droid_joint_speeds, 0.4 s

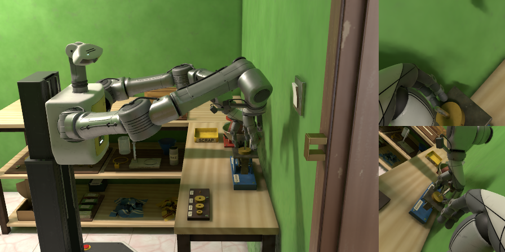R joints 92 65 -62 57 127 -95 -69, 715 -375 1087, 11 0 -99, 2 100 0, 69, tips 12 8 134, 26 93 136, 7 93 136, -11 43 71. L joints 100 23 -74 62 -107 68 -131, 716 -134 973, 1 0 -100, -96 28 -1, 46, tips 14 -21 134, 26 -84 135, 7 -82 135, -11 -47 60. Torso joints 590. Base. Camera 568 -1561 1556, -4 94 -33, 100 4 -3

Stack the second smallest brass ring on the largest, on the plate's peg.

[0.00, 0.00, 0.00, 0.00, 0.00, 0.00, 0.00, 0.33, 0.000, 0.000, 0.000, 0.000, 0.000, 0.000, 0.000, 0.000, 0.000, 0.000, 0.000, 0.000, 0.15, 0.00, 0.08, -0.07, 0.12, 0.12, -0.10, 0.44, -0.003, 0.011, 0.000, 0.000, -0.005, 0.000, 0.000, -0.010, 0.000, 0.000, 0.007, 0.025, 0.000, 0.000, 0.000, 0.000]
